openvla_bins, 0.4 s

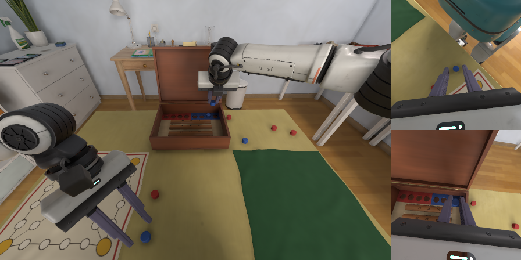R 75 -127 615, 2 23 97, 100 2 -2, 20. L -127 212 318, 35 83 43, -57 55 -61, 40. Base. Head 0 42. Camera 432, 0 -74 -67

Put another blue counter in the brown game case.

75 136 140 127 124 124 0 128 128 128 128 128 128 79 128 128 128 128 128
